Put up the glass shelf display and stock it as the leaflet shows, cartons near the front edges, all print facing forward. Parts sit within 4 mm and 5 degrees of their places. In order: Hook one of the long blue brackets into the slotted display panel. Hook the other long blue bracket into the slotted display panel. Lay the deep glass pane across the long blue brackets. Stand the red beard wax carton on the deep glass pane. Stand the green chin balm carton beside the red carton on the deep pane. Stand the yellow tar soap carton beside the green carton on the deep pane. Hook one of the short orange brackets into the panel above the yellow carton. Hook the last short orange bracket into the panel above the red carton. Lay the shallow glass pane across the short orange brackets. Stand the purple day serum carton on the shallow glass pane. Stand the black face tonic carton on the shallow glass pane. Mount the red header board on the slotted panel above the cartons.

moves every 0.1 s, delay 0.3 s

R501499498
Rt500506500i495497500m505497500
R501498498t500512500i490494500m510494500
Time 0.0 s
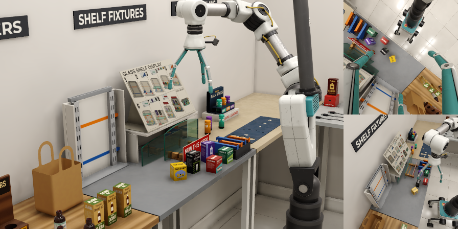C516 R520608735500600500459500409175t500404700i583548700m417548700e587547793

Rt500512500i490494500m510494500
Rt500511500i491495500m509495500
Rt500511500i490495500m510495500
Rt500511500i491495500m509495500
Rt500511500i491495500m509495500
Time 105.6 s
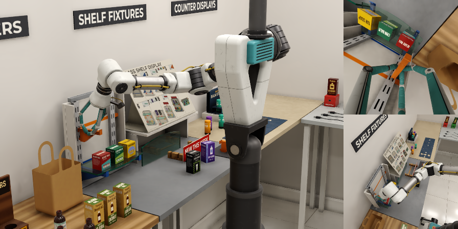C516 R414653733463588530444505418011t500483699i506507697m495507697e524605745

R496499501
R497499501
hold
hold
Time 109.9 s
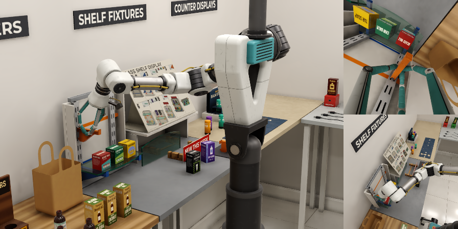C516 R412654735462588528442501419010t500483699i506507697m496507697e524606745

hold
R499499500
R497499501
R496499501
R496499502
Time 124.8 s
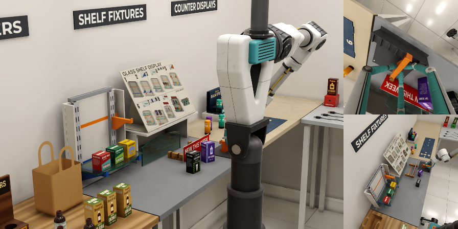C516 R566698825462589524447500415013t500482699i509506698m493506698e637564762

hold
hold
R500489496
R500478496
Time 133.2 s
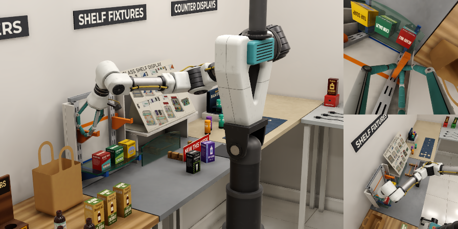C516 R411655736462588528442501418014t500479699i508506698m495507697e524605745

Rt500501500
Rt500503500
hold
hold
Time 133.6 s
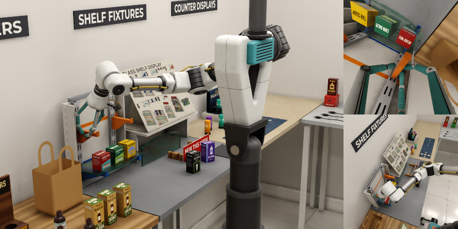C516 R411656736462588528442501418019t500478699i511508698m492508697e524605745

hold
R503490497
R506481495501500500500e501491506
R512471493503498500500
R517468493506497499500t500499500i502501500m499501500
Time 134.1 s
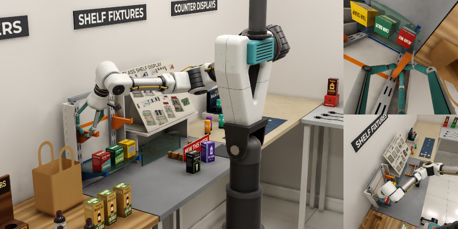C516 R411655736462588528442501418017t500480699i511508698m492508697e524605745

R522472496512494498500t500493500i510505501m488506501
R525478500517492498500t500488500i516508502m482508502
R526484503520490497500t500484500i518510501m479509501
R527487505521489497500t500488500i514508501m485507501
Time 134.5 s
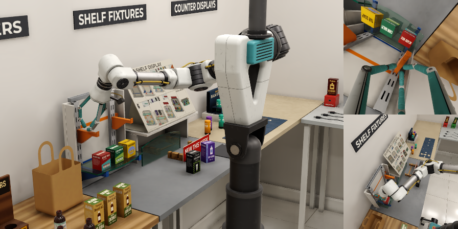C516 R416646735461586532445506417023t500478699i514509698m489510698e525601749

R527488505521489497500t500493500
R528490505522489497500
R528490505522489497500
R528490506522489496500m499500500
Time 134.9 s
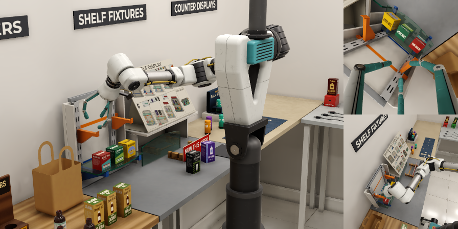C516 R424641737458578546456527415064t500461699i533519700m467519699e529599753

R528490506522490496500
R528492506522491495500
R528494505522491495500
R527495505523492494500
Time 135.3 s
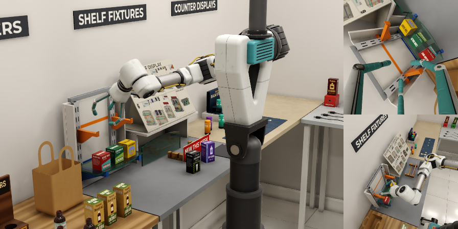C516 R433637741454566559468550419066t500461699i534520700m466520699e534596758

R527496506523493494500
R527497506523494493500
R527498506523495493500e504491506
R526499506522496492500
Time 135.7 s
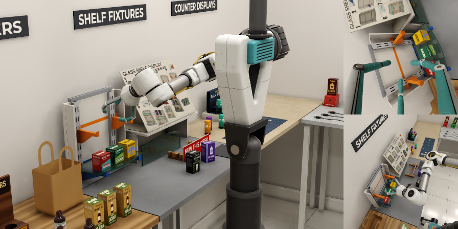C516 R442634744451552570479571433066t500461699i534520700m466520699e537594761

R522500505519497493500
R517500504515498494500
R513500502511499496500
R510501499509498497500e518531496
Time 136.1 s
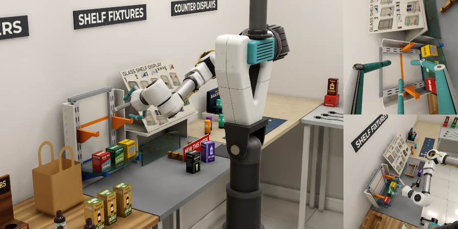C516 R451633747450537578489587452066t500461699i534520700m466520699e538592762

R513501502511499496500e533555491
R520503506515499493500e541561489
R526503510519499490500e540548491
R528505511521499487500e537535494
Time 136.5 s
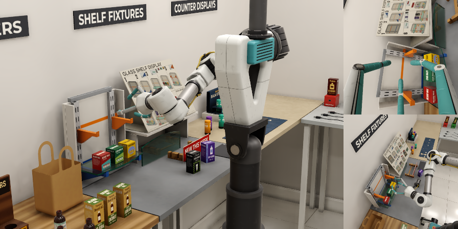C516 R455633748450530581494592462066t500461699i534520700m466520699e542599761

R528507512520500485500e534527495
R527508513517501483500e532522496
R526509514515502481500e530520495
R524510514512504480500e529521493
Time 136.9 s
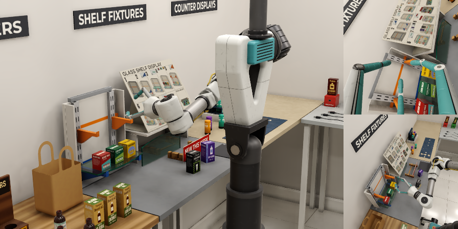C516 R463634752453519586507598483066t500461699i534520700m466520699e554613758

R523512514510505478500e527522489
R521513514507507478500e524524486
R519513515506507477500e522525483
R518513515505508477500e520526481
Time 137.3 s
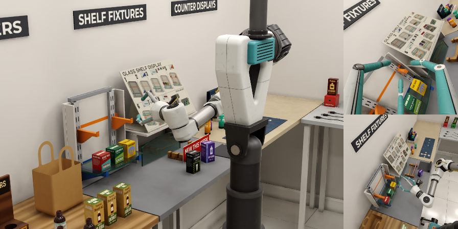C516 R472638758459515590529596497066t500461699i534520700m466520699e564620756

R518513516504508477500e519525479
R518514515504508477500e516524478
R518514515504508477500e515522478
R518514515504508477500e512521478
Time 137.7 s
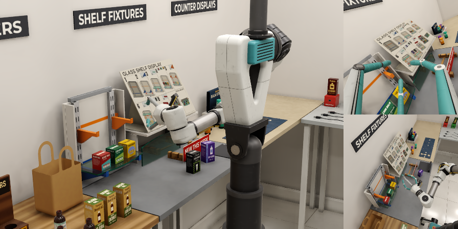C516 R479643764472519594553585499066t500461699i534520700m466520699e570629750

R518514516504509478500e510519479
R518515516504509478500e509517480
R518515516504508477500e508515481
R518515515504508477500e507513482
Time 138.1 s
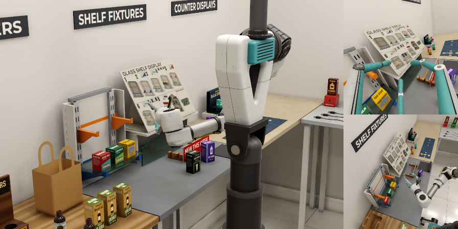C516 R486648770486520597573568496066t500461699i534520700m466520699e574636742

R518515516504508477500e505511484
R518515516504508477500e504510485
R516517516504508477500e501509486
R513522515504508477500e496508487
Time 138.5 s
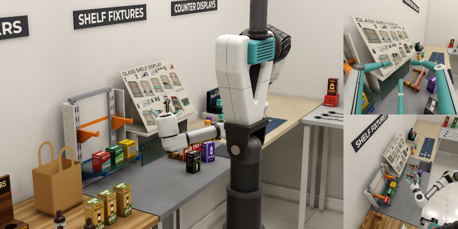C516 R493653776501518598588547491066t500461699i534520700m466520699e576641736

R507529513504508478500e489508485
R501535512504508479500e483511478
R496539510504507480500e478513470
R494541509503507480500e474511469
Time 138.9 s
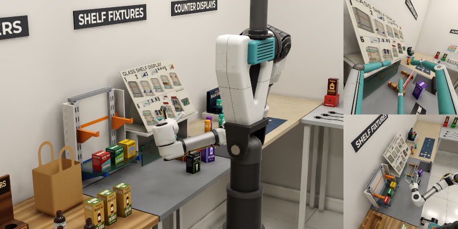C516 R498660781514511598596523484066t500461699i534520700m466520699e574644731

R494539507502506482500
R494532505502505486500
R496522504501503490500
R498511502
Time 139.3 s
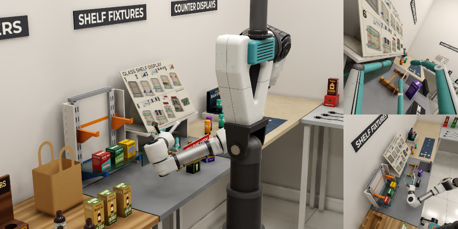C516 R497673785524502597597501476066t500461699i534520700m466520699e566648721

hold
hold
hold
R497501502500502500500
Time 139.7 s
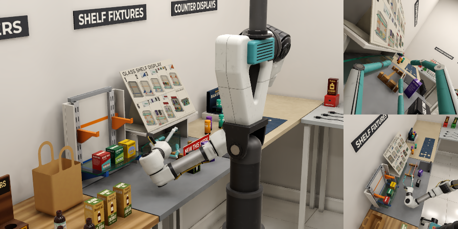C516 R496678786527498596596493473066t500461699i534520700m466520699e561648718

R493503506500505500500
R489505512500507500500
R486505517500508500500
R486505520499508500500
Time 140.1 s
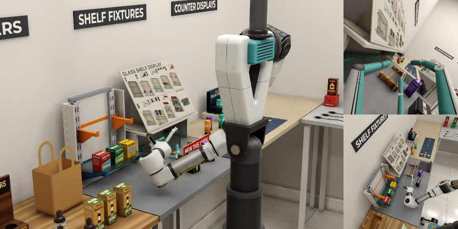C516 R496679787529499596595493471066t500461699i534520700m466520699e558647718

R486503522499506501500t500501500i499499500m501499500
R488502522499503502500
R489500523500501503500t500502500m502499500
R491500524500499504500t500504499i494497499m506497499
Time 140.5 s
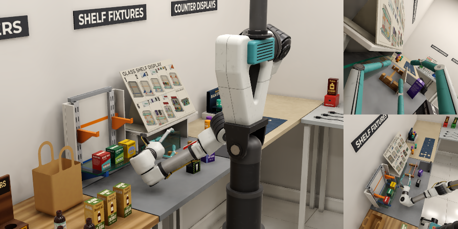C516 R492681793537499593592493463066t500461699i534520700m466520699e545643715

R491499524500498504500t500502500i498499500m502499500
R492499524500497505500t500503500i496498500m503498500
R493500524499497506500t500507499i492495498m508495498
R494502523498496507500t500503500i498499500m502499500
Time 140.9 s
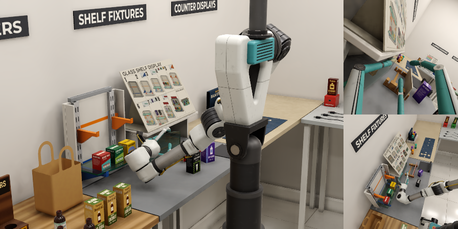C516 R488682802538500593593496462057t500464699i530517699m470517699e538640716

R496504521497496508500t500504500i495497500m505497500
R498506516496496508500t500500501i501500501m499501501
R499506511496497508500t500502500i498498500m502499500
R500506508495498507500t500507499i492495498m508496498
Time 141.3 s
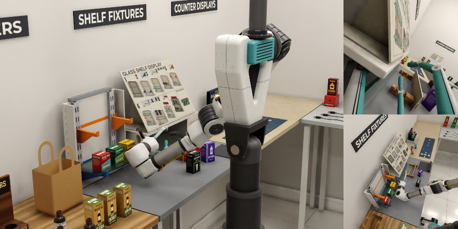C516 R486683810534504594594502466048t500469699i526515699m474515699e537638719

R500505506496498507500t500504500i496498500m503498500
R500505505496499507500t500503501m502499501
R500505505496499506500t500500501i499500501m500500501
R499504504496500506500t500506498i492496498m508495498
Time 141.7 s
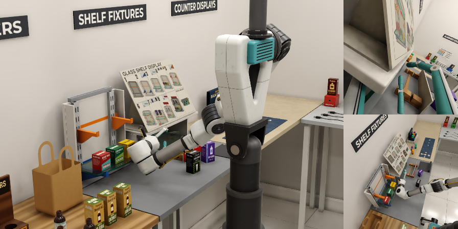C516 R485686814531512594594509468034t500475699i519511698m480511698e541638721

R500503502497500506500t500504500i497498501m503498501
R501502499498501505500t500504501i498499501m502499501
R503502497500503505500t500502501i499499501m502499501
R505501496501503505500t500505500i497498500m504498500
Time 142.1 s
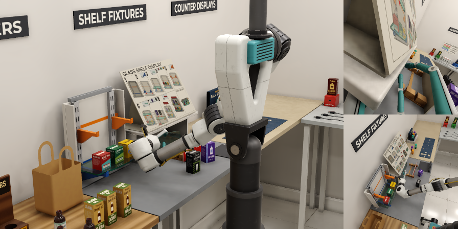C516 R485689815529518594594514468025t500479698i515509698m484509698e542639723

R505501495502503506500t500503499i497498499m503498499
R507502496502502507500t500507498i492495497m507496497
R508503497502502508500t500509497i489494496m511494496
R509504498503501508500t500511497i486492495m514492495
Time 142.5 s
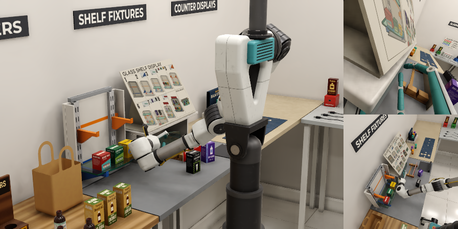C516 R486690815531520593592520465020t500483699i514508699m486508699e542639722

R508505498503500508500t500496502i505503503m495503503
R508506499502500508500t500501500i501500501m499500501
R507506501501500507500t500506498i494496498m505496498
Rt500513496i485491494m514491494
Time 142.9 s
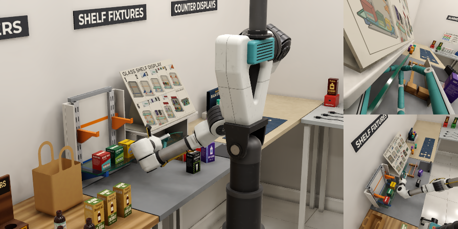C516 R488691814530520593589529465005t500487698i506504697m495504696e545640722

hold
Rt500510497i490493496m510493496
hold
Rt500510497i490492495m510492496
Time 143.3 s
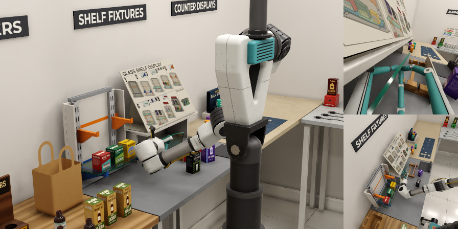C516 R490693814529521593587535465003t500489698i504504697m495504697e548641722

Rt500511497i489491495m511492495
hold
hold
hold
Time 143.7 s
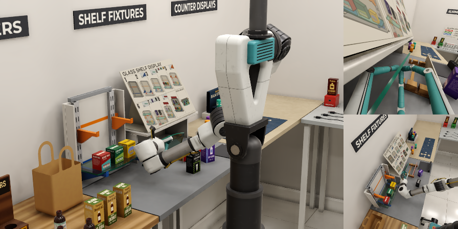C516 R490693814529521593587535465003t500489698i504505697m495504697e548641722

R501499498500498503500
R503499497500497506500
R506500496499495510500
R508500496498494513500
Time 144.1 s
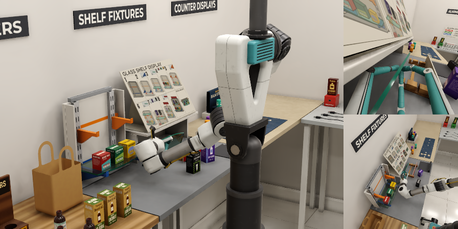C516 R490693814528522593587535465003t500490698i504505697m495504697e548641723

R508499496497493515500
R508499496496493515500
R508499497495493515500
R507499497495492515500
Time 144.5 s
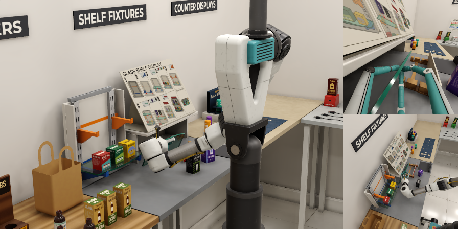C516 R491694813519527594583546470003t500490698i504505697m495504697e560644725

R507498497494492515500
R507498497493492514500
R506497497492492514500
R506497497492491513500
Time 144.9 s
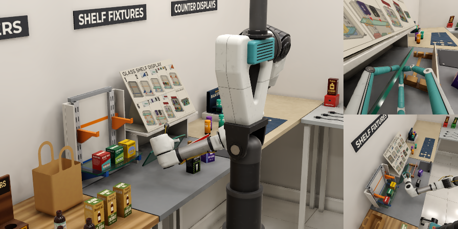C516 R493695813506536593577558473002t500490698i504505697m495504697e574646727

R506497498491491513500
R506498498491491512500t500510496
R505497499490491512500t500511496i488490495m512491495
R505497499490491511500
